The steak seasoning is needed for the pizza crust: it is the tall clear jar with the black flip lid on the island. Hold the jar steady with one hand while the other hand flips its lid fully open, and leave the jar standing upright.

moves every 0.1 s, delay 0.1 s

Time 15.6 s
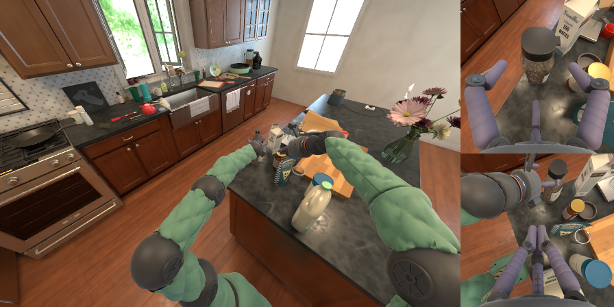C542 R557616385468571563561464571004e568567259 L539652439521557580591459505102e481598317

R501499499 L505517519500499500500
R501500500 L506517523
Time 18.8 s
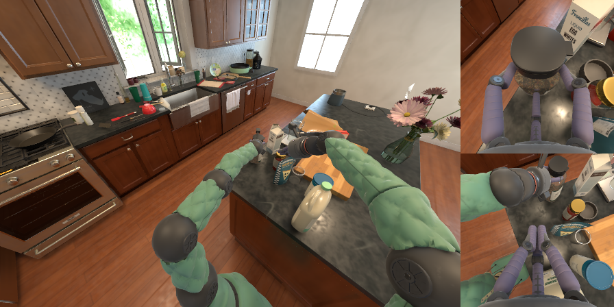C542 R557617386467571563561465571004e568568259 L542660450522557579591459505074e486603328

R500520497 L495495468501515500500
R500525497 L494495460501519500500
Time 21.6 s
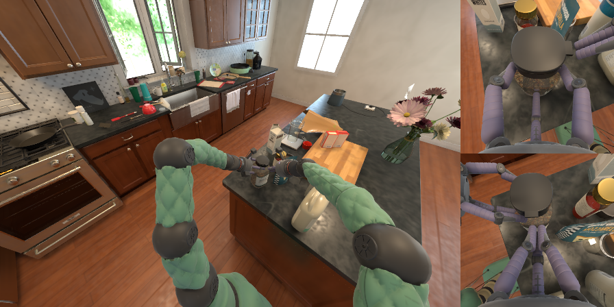C542 R553655394467571563561465571004e569581273 L537662404573557539565459436074e461567324

R497496505500500500500
R498494502
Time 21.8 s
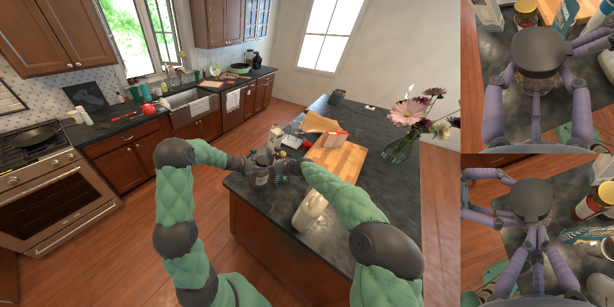C542 R552655396467570563561465571004e569582275 L537662403573557539565459436074e461567324

R500490499
R500488498
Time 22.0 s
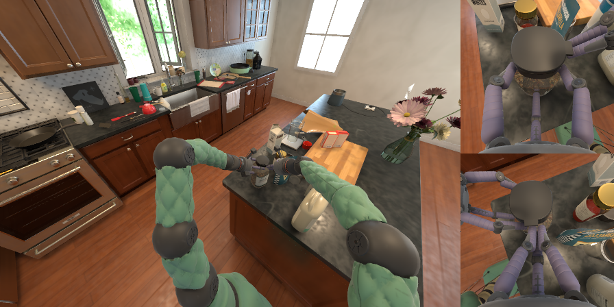C542 R552653396467571563561465571004e568582275 L537662403573556539565459436074e461567324

R499485500
R498482502
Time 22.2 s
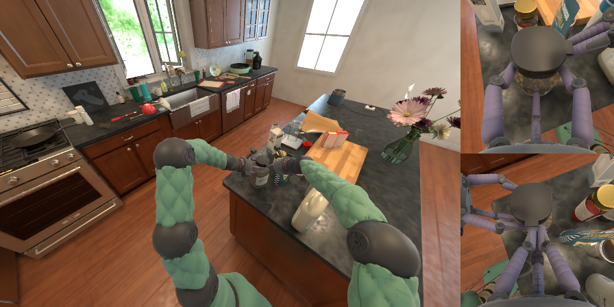C542 R552652396467571563561465571004e568581274 L537662403573556538565459436074e461567324

R496479506
R494478510
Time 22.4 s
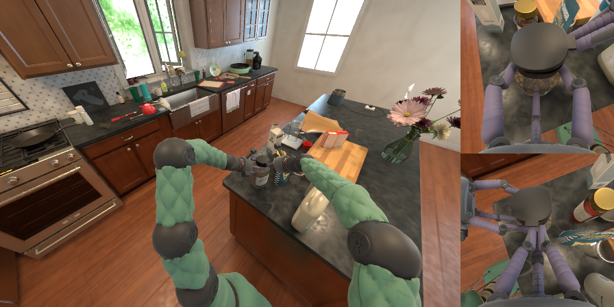C542 R551649397467571563561465571004e567581274 L537662404573556539565459436074e461567324

R491476517501500500500
R487476523502500501500
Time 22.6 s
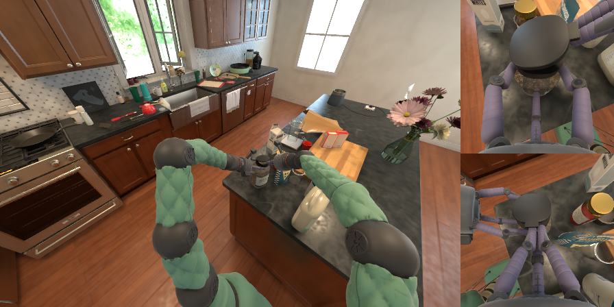C542 R550645400467571563561465571004e566581276 L537662404573556538565459436074e461567324

R484479528504500502500
R483484531504500502500
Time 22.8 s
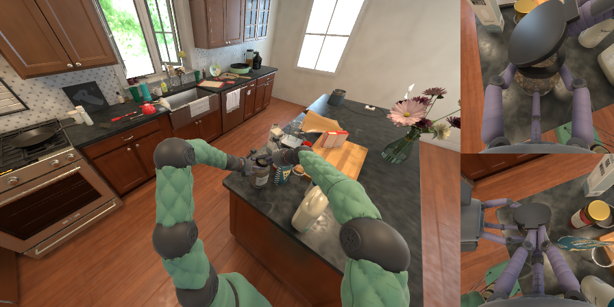C542 R548642403467570564561464571004e564583279 L537662403573556538565459436074e461567324

R483493531505500502500
R483500531506500503500
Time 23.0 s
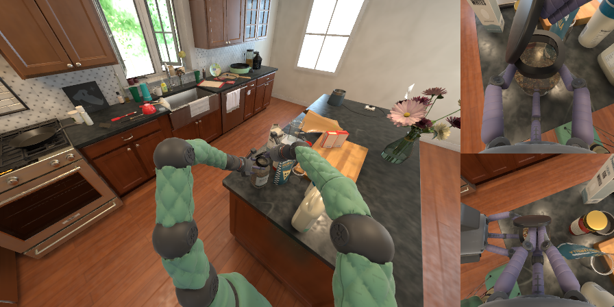C542 R545640409466568565561463570004e562587283 L537662403573556538565459436074e461567324

R485508527506500503500
R488512523505501503500
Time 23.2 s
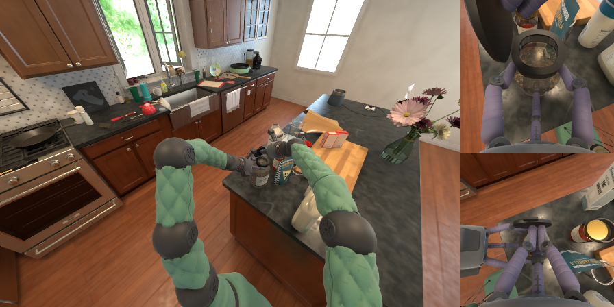C542 R542640414465565567562462569004e560592287 L537662403573556538565459436074e461567324

R492510515504501502500
R495507509
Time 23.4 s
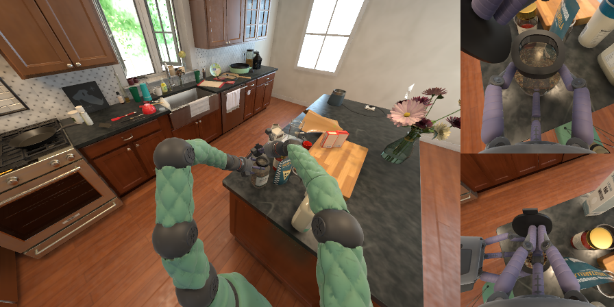C542 R540643419464563569563462568004e559596289 L537662403573556538565459436074e461567324

R497504504
R498504502
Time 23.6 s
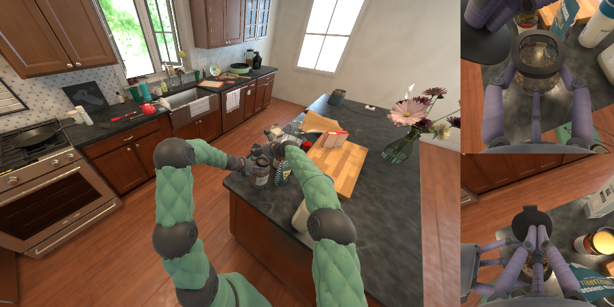C542 R539644420464562570563461567004e558597290 L537662403573556538565459436074e461567324

R498502501501500500500
hold
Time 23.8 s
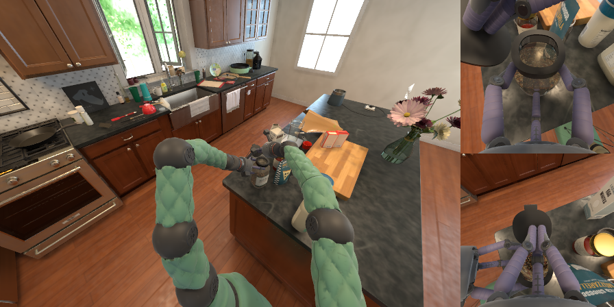C542 R539645421464562570563461567004e558598291 L537662403573556538565459436074e461567324

hold
hold
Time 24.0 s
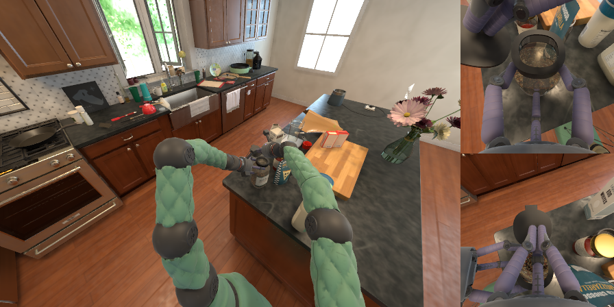C542 R539645421464562570563460567004e558598291 L537662403573556538565459436074e461567324

R502492493 L500498498
R506483487 L500499498500500500510
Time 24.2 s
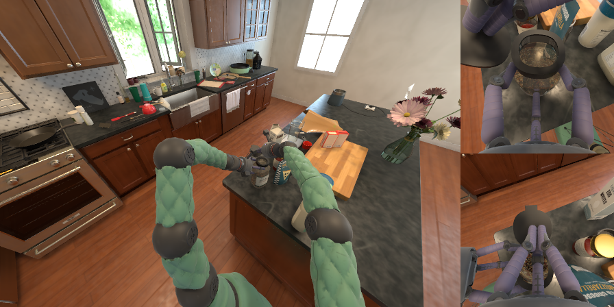C542 R539644420464562570563461567004e558597290 L537662403573556538565459436074e461567323

R511471479 L500499498500500500507
R515463471 L500500498
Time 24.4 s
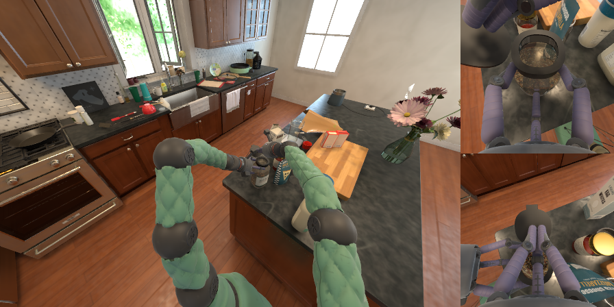C542 R540641418464561570563460567004e560593287 L537662403573556538565459436074e461567323

R517459465
R519457461500499500540 L499500498
